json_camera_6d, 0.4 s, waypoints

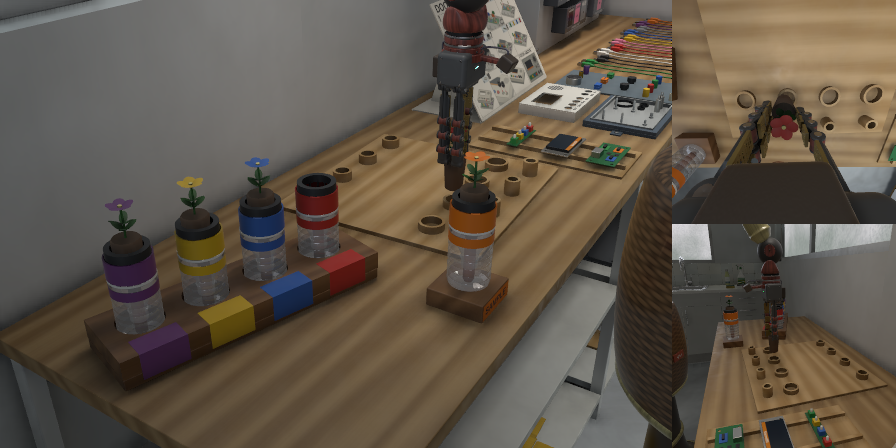R 213 -131 1279, 2 88 47, 54 -41 74, 38. Base. Camera 614, -3 -88 -47
{"arm": {"position": [0.213, -0.131, 1.279], "rotation": [-0.840, -0.239, 0.487, 0.542, -0.407, 0.735], "gripper": 0.038}, "base": [0.000, 0.000, 0.000]}

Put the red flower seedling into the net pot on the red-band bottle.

{"arm": {"position": [0.100, -0.155, 1.162], "rotation": [-0.746, -0.298, 0.596, 0.666, -0.363, 0.652], "gripper": 0.036}, "base": [0.000, 0.000, 0.000]}
